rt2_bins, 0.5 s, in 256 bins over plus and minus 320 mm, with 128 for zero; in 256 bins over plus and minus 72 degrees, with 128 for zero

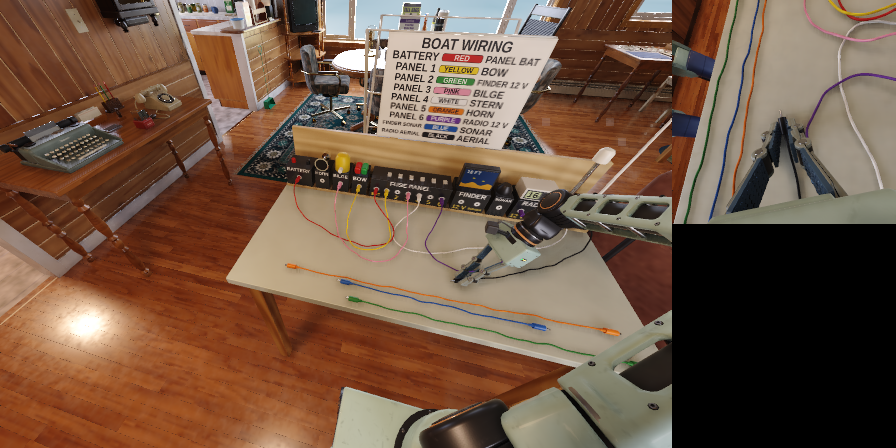R 464 -108 24, -16 43 -89, 93 35 0, 13. Base. Camera -2 155 637, 68 17 -72, 24 -97 0

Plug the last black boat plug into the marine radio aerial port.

0 133 126 138 127 128 118 241 128 128 128
